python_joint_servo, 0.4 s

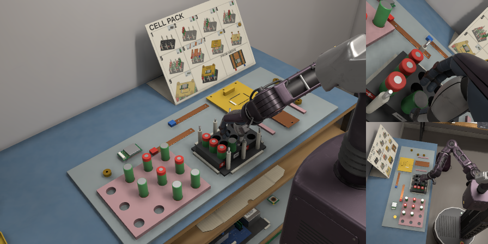R joints 101 59 -119 130 42 -63 87, 456 -173 952, 1 3 -100, 100 0 1, 33, tips 12 16 105, 20 63 105, 5 62 105, -8 34 53, -18 33 48. Torso joints 681. Base. Camera -83 443 1708, 59 -48 -65, -66 -75 -4
arm.servo_j([1.768, 1.025, -2.070, 2.272, 0.739, -1.100, 1.523])
arm.gripper.move(0.033)
arm.move_thumb(0.012, 0.016, 0.105)
arm.move_index(0.020, 0.063, 0.105)
arm.move_middle(0.005, 0.062, 0.105)
arm.move_ring(-0.008, 0.034, 0.053)
arm.move_little(-0.018, 0.033, 0.048)
torso.move(0.681)
base.move(0.000, 0.000, 0.000)

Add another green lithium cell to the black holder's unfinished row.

arm.servo_j([1.788, 0.836, -1.999, 2.163, 0.857, -1.067, 1.445])
arm.move_middle(0.005, 0.063, 0.105)
arm.move_ring(-0.008, 0.035, 0.055)
arm.move_little(-0.017, 0.032, 0.049)
